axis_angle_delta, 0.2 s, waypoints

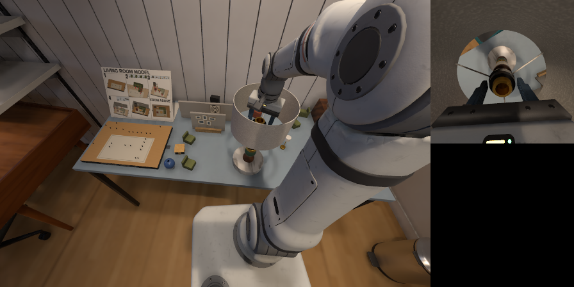R 424 -49 300, 1 0 -100, 53 85 1, 65. Base. Camera -3 146 752, 60 -3 -80, -6 -100 0

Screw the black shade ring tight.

position: 0.0 0.0 0.1; rotation: -0.02 0.00 1.00 26.5
base: 0.0 0.0 0.0
